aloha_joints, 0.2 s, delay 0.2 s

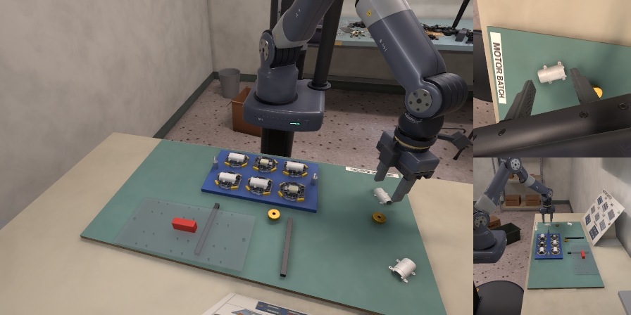R joints -39 49 77 0 55 104, 456 323 48, 0 0 -100, 91 42 0, 55. Torso joints 473. Base. Camera 938 106 476, -74 -22 -63, -27 96 -3
[-0.683, 0.847, 1.340, 0.001, 0.954, 1.820, 0.50, 0.473, 0.000, 0.000, 0.000]

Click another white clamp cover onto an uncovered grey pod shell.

[-0.682, 0.862, 1.348, 0.003, 0.929, 1.820, 0.50, 0.473, 0.000, 0.000, 0.000]
